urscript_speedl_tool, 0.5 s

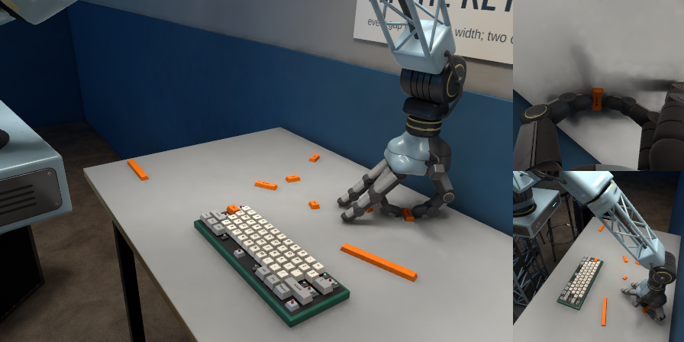R 305 434 731, 0 100 0, -100 0 5, 20, tips 0 -22 158, 30 122 159, 0 21 160, -30 122 159. Camera 437, 0 42 91, 100 -1 0

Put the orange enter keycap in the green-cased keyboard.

speedl(in_tool([0.000, -0.001, -0.012, 0.00, 0.00, 0.00]), a=5)
rq_move(234)
set_thumb([0.000, 0.008, 0.002])
set_index([0.000, -0.003, 0.003])
set_middle([0.000, -0.009, 0.001])
set_ring([0.000, -0.002, 0.002])
